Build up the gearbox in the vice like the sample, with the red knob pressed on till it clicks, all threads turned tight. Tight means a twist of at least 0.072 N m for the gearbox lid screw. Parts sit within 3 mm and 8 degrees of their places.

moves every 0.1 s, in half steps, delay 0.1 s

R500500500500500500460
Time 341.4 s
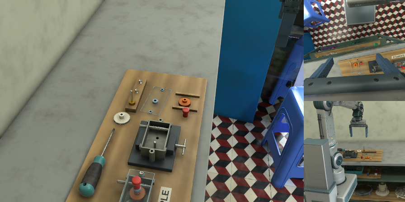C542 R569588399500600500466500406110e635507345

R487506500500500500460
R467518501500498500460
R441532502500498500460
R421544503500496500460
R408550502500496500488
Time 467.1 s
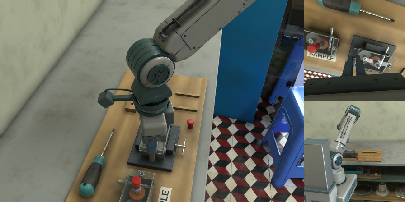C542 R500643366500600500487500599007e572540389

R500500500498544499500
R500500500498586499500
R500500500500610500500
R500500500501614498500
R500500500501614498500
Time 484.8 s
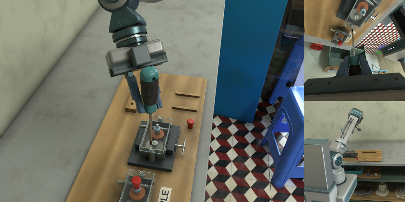C542 R500614366526575439593499538026e569546394

R501510498
R501510496
R502510494
R503508497
R500508500
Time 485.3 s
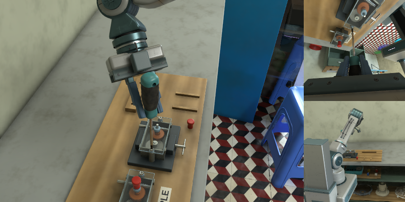C542 R500617366527574439592499539026e568547394

R499508502
R500510500
R500500500
hold
hold
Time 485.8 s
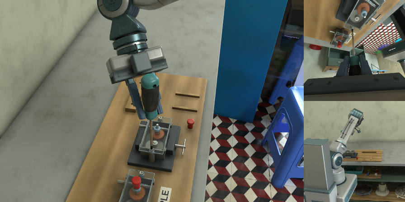C542 R500617366527574438592499539026e568548394

hold
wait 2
R500502500500508500500
R500504500500518500500
R500504503500526500500
R499504502501530498500
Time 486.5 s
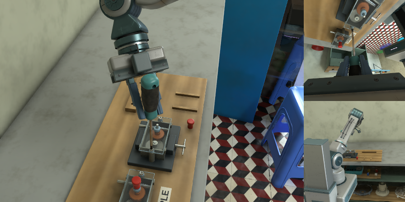C542 R500617366523574437594499533026e569546395

R499504502501534498500
R500504500501534498500
R502504501501528498500
R500504503501522498500
hold
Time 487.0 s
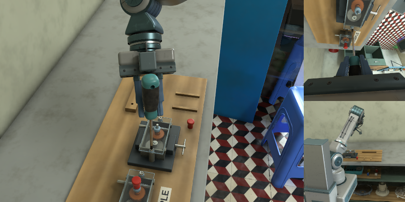C542 R500617366506574433600499508026e577540396

R502504501501506498500
R500504500
hold
hold
R500504500501506498500
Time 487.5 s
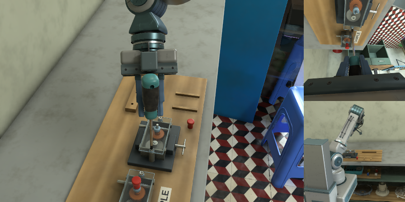C542 R500617366503574433600499503026e578539395

R500504500501512498500
R500504500501520498500
R502504501500522500500
R502504501500520500500
R500504503501516498500
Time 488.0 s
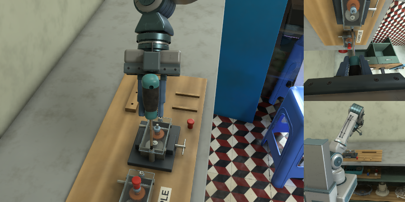C542 R500617366494574433600500491026e581536395

hold
hold
R502502501501494498500
R500500500501486498500
R500488500501486498500
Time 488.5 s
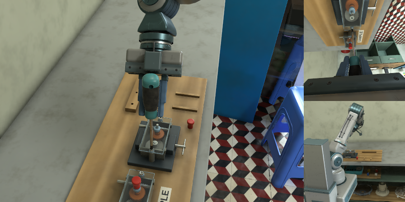C542 R500617366493574433599499489026e583535395

R498476499503494500500
R495474496511500499500
R488484492521502497500
R477496490530502496500
R472502489535502496500
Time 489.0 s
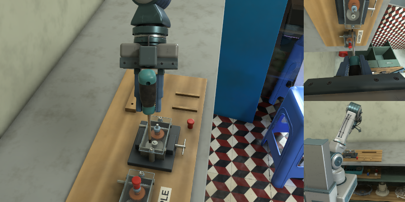C542 R498613365497581441600498492026e581533391

R471508491538502496500
R472512489539504494500
R472516492539504494500
R472518492539504494500
R471522494538502496500
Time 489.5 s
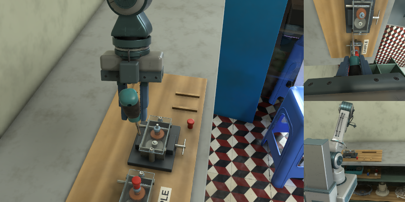C542 R491616363500596470599496489026e575531378

R471526494536502494500
R471530496539502494500
R473532498539504494500
R473534498539504494500
R473534501538504496500
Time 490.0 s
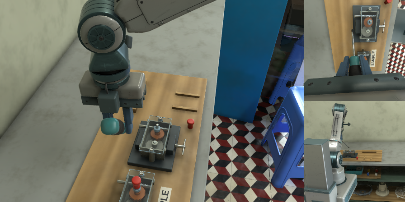C542 R484623362505600503599496485026e565535365

R473538503538502496500
R474538506538502496500
R475542508539502494500
R472544508539502494500
R474546509539504494500
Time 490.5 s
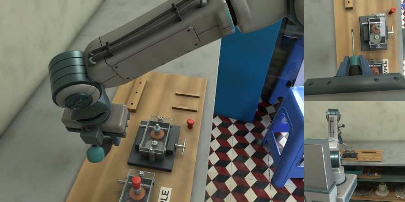C542 R477633363510593536598497481026e554545352

R475546513539504494500
R477548514538502496500
R477550514536502494500
R481548513532502496500
R488544511527502497500
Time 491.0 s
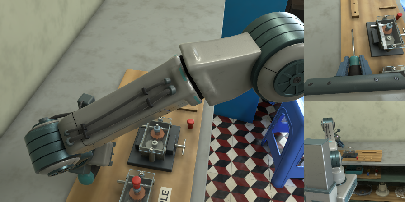C542 R471645366516576563597499478026e543564339

R495536506
R497530503506500500500
R499518502
hold
hold
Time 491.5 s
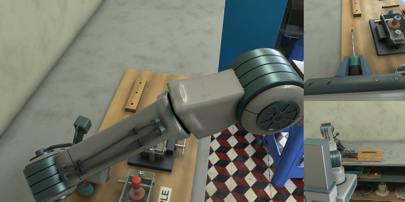C542 R469652367517569570597500477026e539576335

hold
R502500501
R502504501
R502506501
R500506500
R500504500500500500522
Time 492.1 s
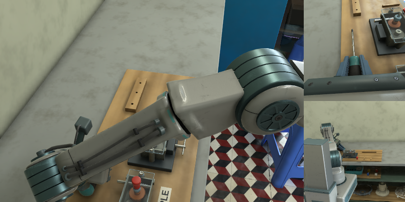C542 R469653368517569570597500477026e539576335

hold
hold
hold
hold
hold
R500492500
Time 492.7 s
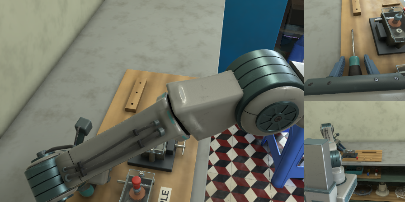C542 R469653367517569570597500477048e539576335

R500482500
R500466500
R504454501499502502482
R521450510493508505500
R541450520488516508500
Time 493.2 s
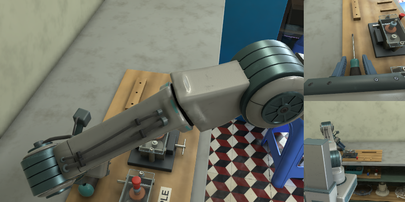C542 R470646367517570569597501476030e540573335

R559456533481522513500
R571464535478526516500
R577470540477528517500
R578474538477528517500
R579478540477528517500
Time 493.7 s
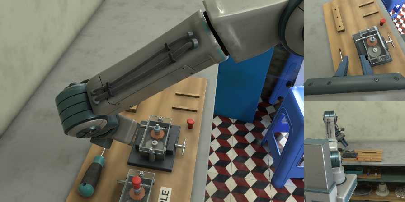C542 R486637376519583553590507457030e551550345

R579482540478528516500
R578486541478528516500
R578490541476528516500
R580496542476528516500
R580502542477528517500
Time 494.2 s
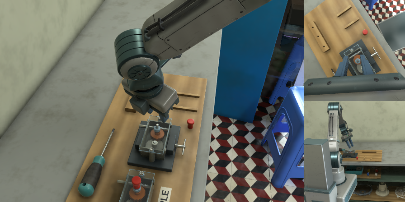C542 R506633386516594531575509435030e568531356

R577514540477528517500
R571524537477528517500
R558540531478528516500
R541550520478526516500
R522548508480524514500
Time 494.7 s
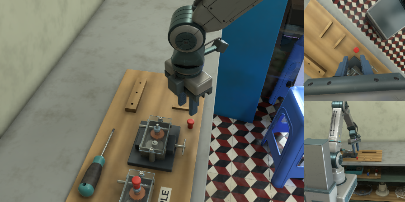C542 R524640395506599510556504417030e581523366

R507536504485518511500
R500518500492510506500
hold
hold
R501512498
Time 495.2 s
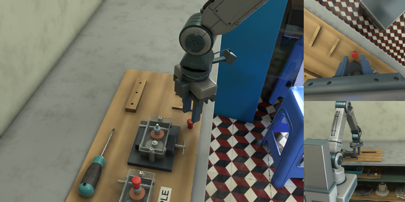C542 R525646395500600500547500412030e582524372

R501524496
R503534497
R500530500
R500520500
hold
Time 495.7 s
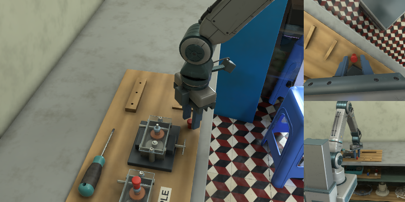C542 R525652395500600500547500412030e579526374

hold
R502500501500500500470
hold
R500500500
hold
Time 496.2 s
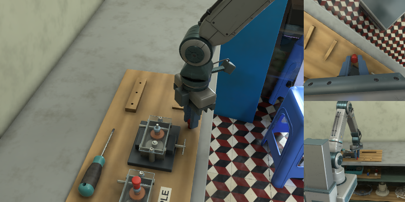C542 R526652395500600500547500412017e579527374

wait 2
R500490500
R500476500
R500454500
R498440499500502500500
R490440494498510499500
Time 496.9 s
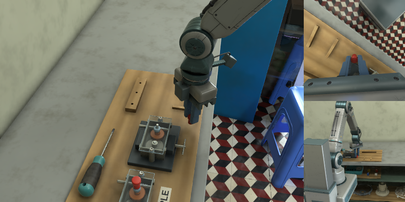C542 R525646395500600500547500412017e581525373

R479452487498520499500
R467464480500530500500
R461468474500536500500
R455472472500538500500
R451476471500538500500
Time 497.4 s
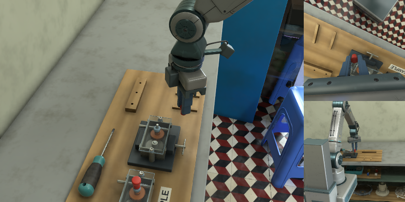C542 R519635390500600500526500403017e584522368

R450480470500538500500
R451484468500536500500
R455494472500536500500
R461504474500536500500
R475510483500532500500
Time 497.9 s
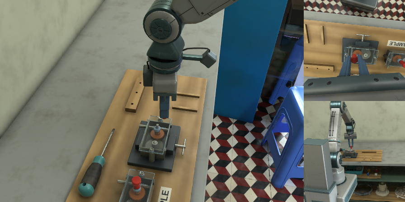C542 R507632383500600500494500400017e578525363

R487514491500524500500
R496510499499514502500
hold
hold
hold
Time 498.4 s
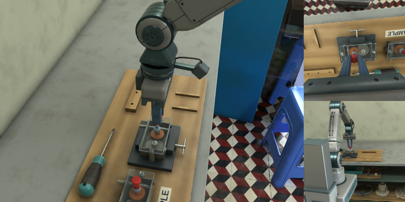C542 R504634381500600499479499402017e574527361

R498502499
R497504500500502500500
R497508500
R499510502
R500512500
R500512500
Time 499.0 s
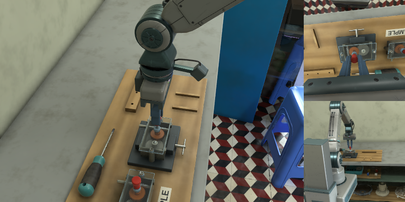C542 R503635381500600499478499402017e573527361

R500510500
hold
hold
hold
R500500500501500498510
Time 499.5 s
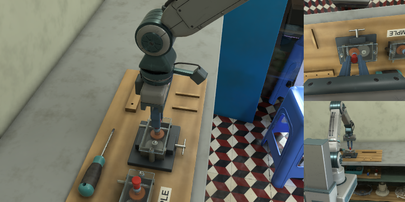C542 R503637381500600499478499402017e573528361

R500500500500500500509
R500500500500500500500
hold
R500494500
R500482500
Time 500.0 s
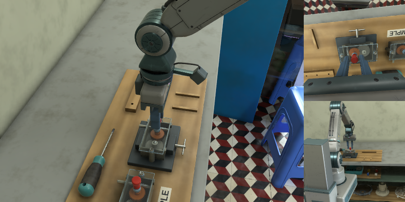C542 R504637381500600500478500402026e573528361

R500476500500500500474
hold
hold
hold
R500504500
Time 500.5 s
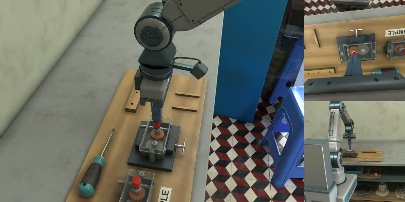C542 R503634381500600500478500402000e574527361

R500508500
R500512500
R500512500
R500514500
R500520500
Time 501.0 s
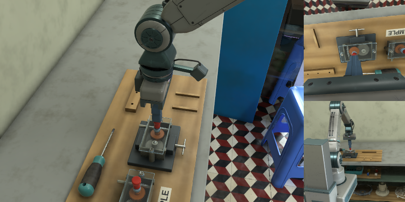C542 R503635381500600500478500402000e573527361

R501522498
hold
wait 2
R500516500
R500510500
R500498500
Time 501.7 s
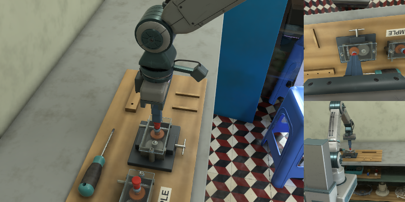C542 R503635381500600500478500402000e573527361

R503484500500500500540
R507464498500500500540
R514444496500500500540
R528430492500500500540
R543422490
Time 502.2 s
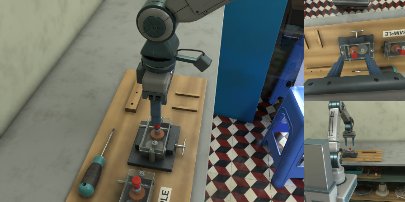C542 R505627381500600500478500402070e577525360

R553426488
R553438488
R540458490
R531472492
R515486495
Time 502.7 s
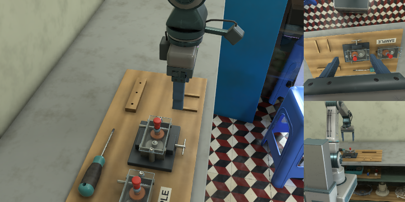C542 R517612378500600500478500402080e592516357

R504494498
hold
hold
hold
hold
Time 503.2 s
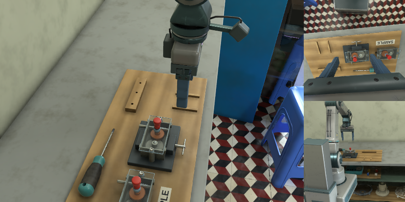C542 R518611378500600500478500402080e594515356

hold
hold
hold
hold
hold
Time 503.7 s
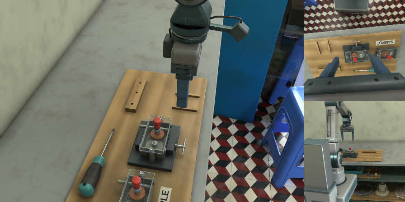C542 R518611378500600500478500402080e594515356

done
